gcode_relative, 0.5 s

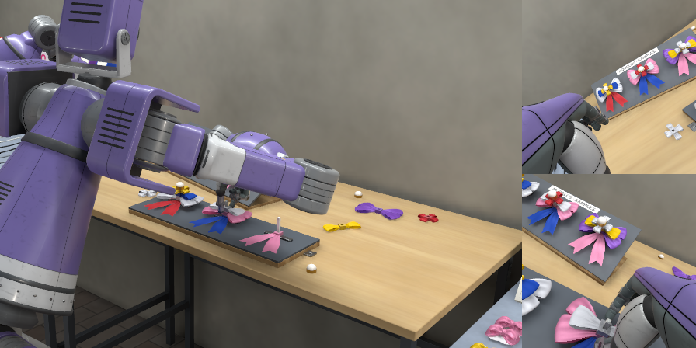R 463 -40 55, -1 23 -97, 100 0 -1, 14, tips 15 27 124, 15 67 125, 7 44 73, -10 41 65. L 388 381 249, 0 0 -100, -100 0 0, 96, tips 15 12 123, 21 -106 124, 4 -106 125, -13 -107 122. Base. Camera -792 -1108 690, 75 58 -32, 62 -79 3

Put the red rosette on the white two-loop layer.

T1 G91 G1 X3.7 Y-5.1 Z25.6 A-0.2 B-0.1 C-0.5 S22.4
T1 M100 (thumb) -0.1 -6.0 0.0
T1 M100 (index) -0.5 5.9 0.0
